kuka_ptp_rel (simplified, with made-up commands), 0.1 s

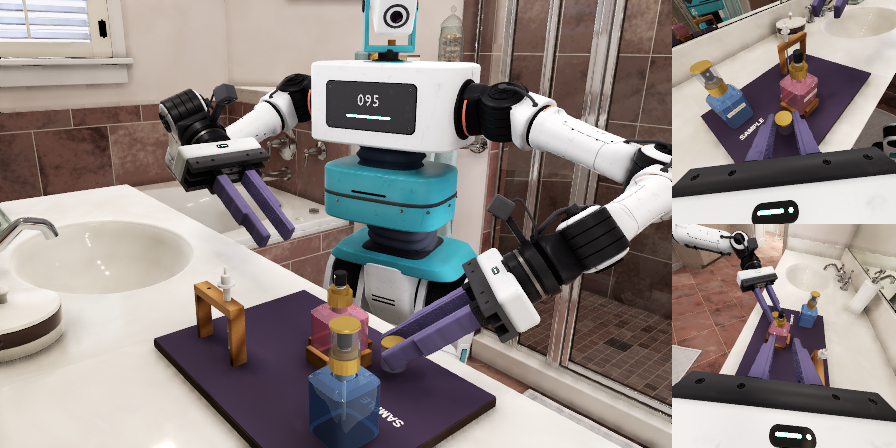R joints 63 16 -46 85 -99 67 -25, 562 90 1056, 19 82 -54, 97 -23 0, 31. L joints 59 66 -62 82 -53 54 -65, 575 286 947, 40 -72 -57, -87 -49 0, 31. Torso joints 356. Base. Camera 1109 541 1295, -80 -51 -31, -54 84 1

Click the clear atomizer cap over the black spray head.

R: PTP_REL {A1 0.00, A2 0.02, A3 0.01, A4 0.05, A5 -0.01, A6 0.01, A7 0.03}
L: PTP_REL {A1 1.95, A2 1.82, A3 -0.01, A4 3.48, A5 -2.35, A6 -1.47, A7 6.02}
L: GRIP(0.0)
